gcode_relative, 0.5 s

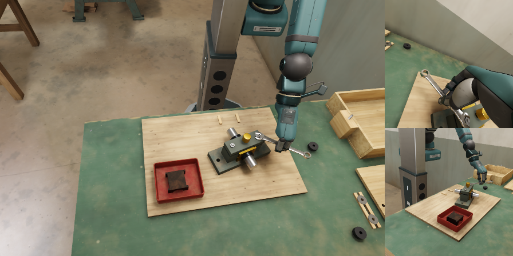R 17 -607 115, 16 -2 -99, -32 -95 -3, 7, tips 18 32 126, 20 56 125, 5 53 124. Base. Camera -306 -972 725, 7 57 -82, 100 -3 7

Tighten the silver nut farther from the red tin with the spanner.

G91 G1 X-6.9 Y-8.7 Z0.3 A-1.5 B0.3 C-0.2 S0.0
M100 (thumb) -2.8 -0.1 0.1
M100 (middle) -0.2 0.8 1.0
